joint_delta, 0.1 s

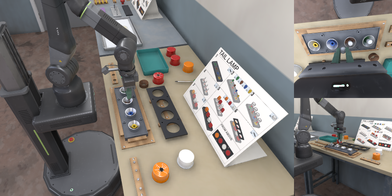R joints 22 16 112 1 52 -22, 336 -181 109, 0 1 -100, 1 100 1, 16. Torso joints 446. Base. Camera 236 -892 760, 18 70 -69, 97 -25 0

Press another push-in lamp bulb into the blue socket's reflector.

R560534479493487444484 B500500500
